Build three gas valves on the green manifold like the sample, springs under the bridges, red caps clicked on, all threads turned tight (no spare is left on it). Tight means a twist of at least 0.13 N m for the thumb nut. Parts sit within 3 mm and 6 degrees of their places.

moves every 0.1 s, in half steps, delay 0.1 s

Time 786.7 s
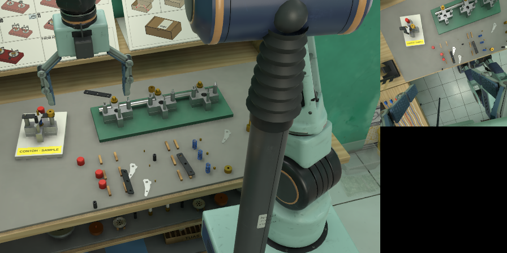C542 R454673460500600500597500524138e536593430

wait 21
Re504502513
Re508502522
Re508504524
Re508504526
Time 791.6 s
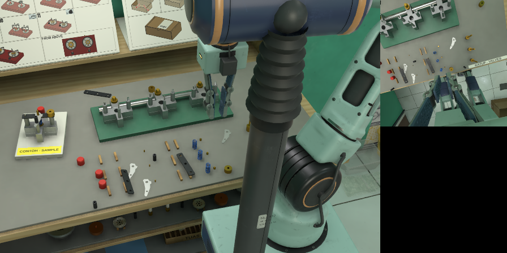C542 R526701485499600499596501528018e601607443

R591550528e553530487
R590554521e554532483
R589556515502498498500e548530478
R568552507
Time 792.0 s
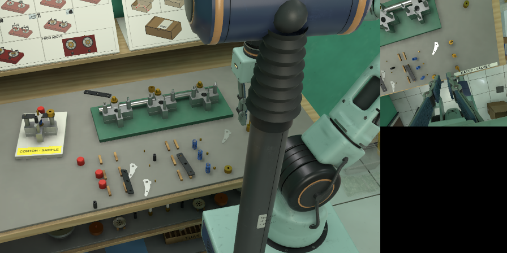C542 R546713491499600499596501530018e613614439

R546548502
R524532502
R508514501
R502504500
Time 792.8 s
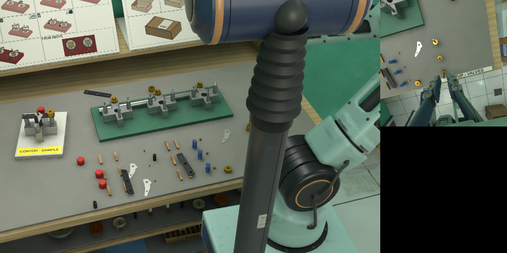C542 R555722491500600500595500530018e616616439

R501540496
R500536498
R500522498
R500510498
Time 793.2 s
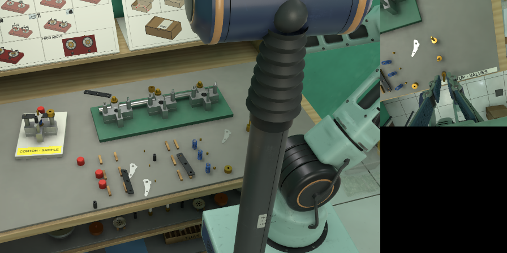C542 R556729491500600500595500530018e615617441

hold
hold
R500500500500500500482
Re506506503
hold
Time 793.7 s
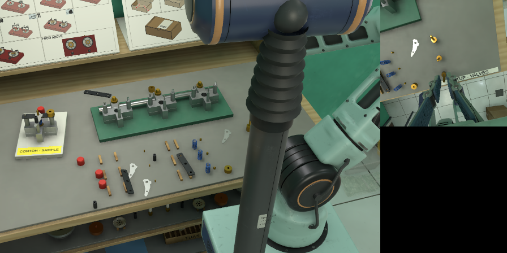C542 R556730491500600500595500530017e615617442

hold
hold
hold
R500496502
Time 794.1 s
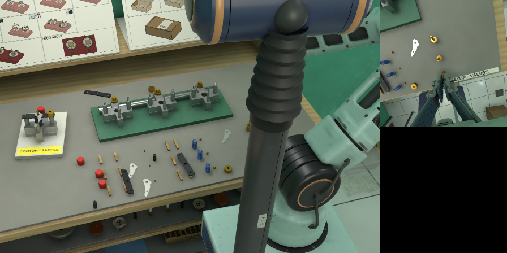C542 R556730491500600500595500530004e616618442

R493480505
R482464511
R457454525
R434450542
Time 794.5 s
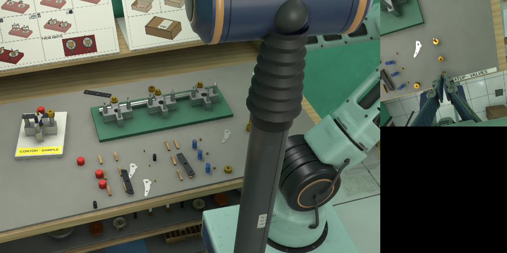C542 R553724493500600500595500530004e613616444

R421452549e451494563
R416456551e448498566
R416462551e445500564
R416466553
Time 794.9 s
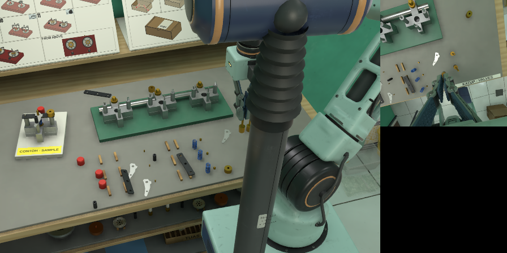C542 R537715502501600500595500530004e604615455

R414468554
R414470554
R412476554e433518562
R412482554e433526562
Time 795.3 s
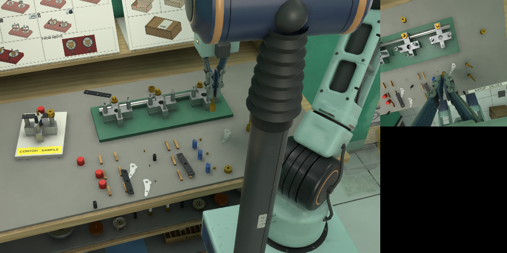C542 R516707516501600499595500530004e586617472

R414490554
R412498554
R414516554
R423534550e429548549
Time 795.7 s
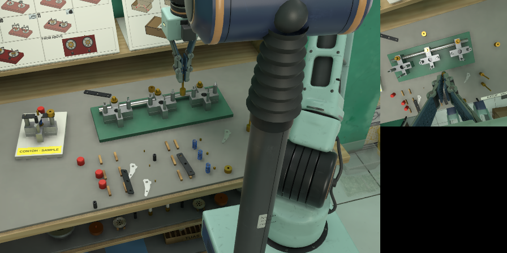C542 R499705526501600499595500530004e573622481

R448548534
R477550516
R493536507502500502500
R498520502
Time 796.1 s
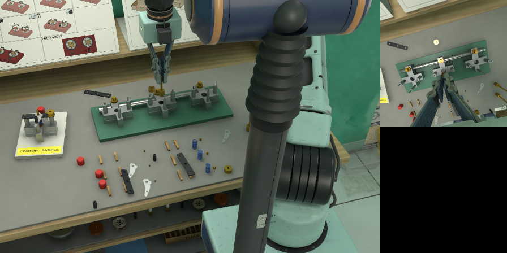C542 R487714534501600500595499530004e561630489

R500510498
R502504498
R502502500
hold
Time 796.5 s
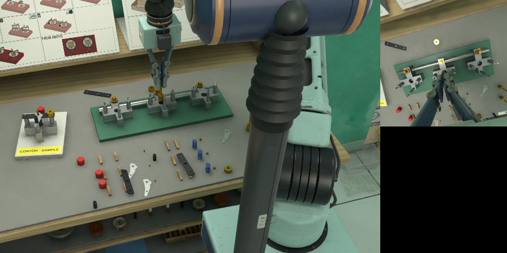C542 R487717534500600500595500530004e561631490

hold
R500504498
R501510496
R502512498
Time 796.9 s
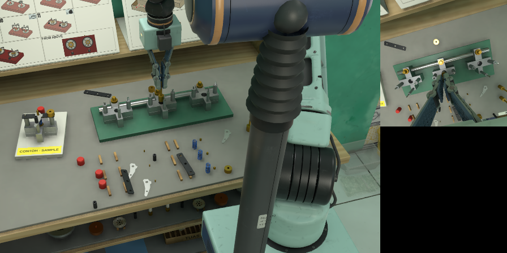C542 R487718533500600500595500530004e561632490

R502510502
R500516502
R500522500
R500520498e503510507
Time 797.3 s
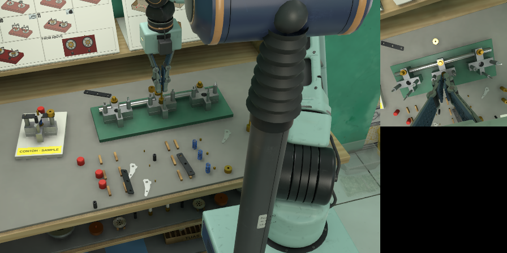C542 R487722534500600500595500530004e561633491

R500514498e503510507
R500508500
hold
hold
R500502500500500500510
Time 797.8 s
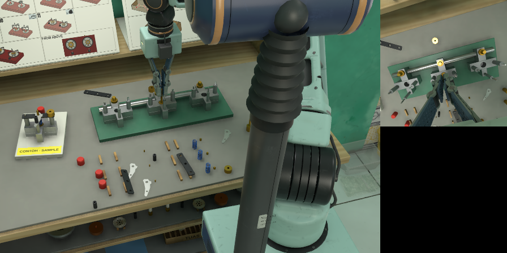C542 R487723533500600500595500530004e562634492

R500502500500500500508
hold
R500500500
R500488500
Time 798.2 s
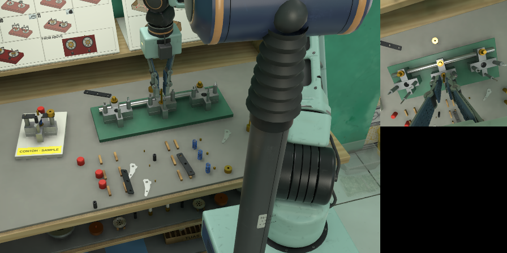C542 R487724534500600500595500530014e562634492

R500464500
R509438497500500500504
R525422494e522466475
R551430488e544464469
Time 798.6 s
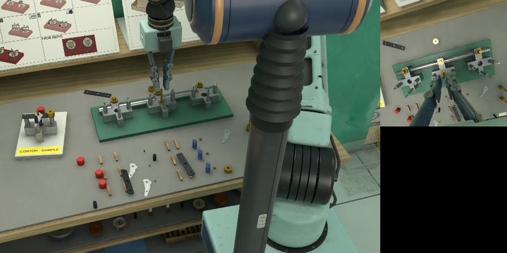C542 R488714533500600500595500530018e564629488

R576456481e565462462
R592482475e576468458
R598496474e579474455
R598506474e575480454
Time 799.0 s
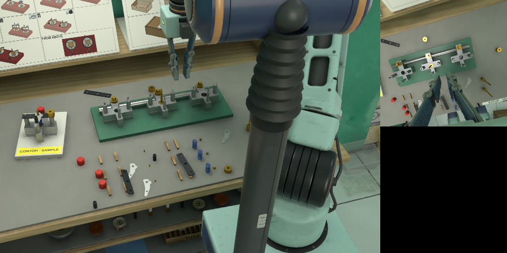C542 R506706529500600500595500530018e580621479

R600514474e573484452
R596520474e569492453
R593524475e565496454
R591532477e560500456
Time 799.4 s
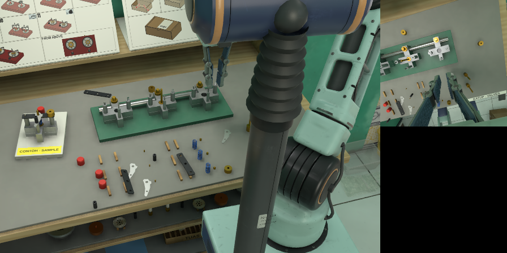C542 R527709523500600500595500530018e596619468

R591540477e558504457
R576544481e548508468
R551544486e531512483
R528538493e517510495
